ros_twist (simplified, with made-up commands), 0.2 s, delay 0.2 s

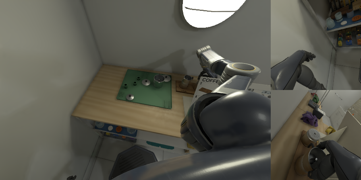R 344 -727 913, 1 0 -100, -81 -58 0, 62, tips 14 7 124, 23 85 125, 7 84 125, -10 43 56, -22 42 51. L 140 363 601, 0 0 -100, -100 -10 0, 96, tips 15 12 123, 21 -106 124, 4 -106 125, -13 -107 122, -28 -104 102. Base. Camera 99 -31 1461, 55 -25 -80, -41 -91 0

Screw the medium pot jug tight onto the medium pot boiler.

right_twist: {linear: {x: -0.002, y: 0.002, z: 0.001}, angular: {x: 0.00, y: 0.01, z: 1.04}}
right_gripper: {position: 0.047}
right_thumb: {thumb_x: 0.000, thumb_y: 0.000, thumb_z: 0.000}
right_index: {index_x: 0.000, index_y: 0.000, index_z: 0.000}
right_middle: {middle_x: 0.000, middle_y: 0.000, middle_z: 0.000}
right_ring: {ring_x: 0.000, ring_y: 0.000, ring_z: 0.000}
right_little: {little_x: 0.000, little_y: 0.000, little_z: 0.000}
left_twist: {linear: {x: 0.000, y: 0.000, z: 0.000}, angular: {x: 0.00, y: 0.00, z: 0.00}}
left_gripper: {position: 0.096}
left_thumb: {thumb_x: 0.000, thumb_y: 0.000, thumb_z: 0.000}
left_index: {index_x: 0.000, index_y: 0.000, index_z: 0.000}
left_middle: {middle_x: 0.000, middle_y: 0.000, middle_z: 0.000}
left_ring: {ring_x: 0.000, ring_y: 0.000, ring_z: 0.000}
left_little: {little_x: 0.000, little_y: 0.000, little_z: 0.000}
cmd_vel: {linear: {x: 0.000, y: 0.000}, angular: {z: 0.00}}
